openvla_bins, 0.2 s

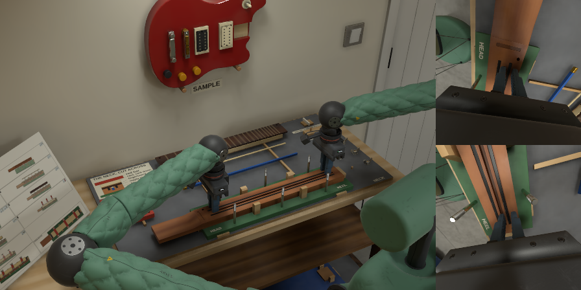R 356 80 1777, 1 82 57, -44 -51 74, 13. L -13 185 1632, 1 82 57, -44 -51 74, 13. Base. Camera 1150, -1 -82 -57

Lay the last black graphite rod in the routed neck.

128 125 126 128 128 128 31 127 125 125 128 128 128 31 128 128 128
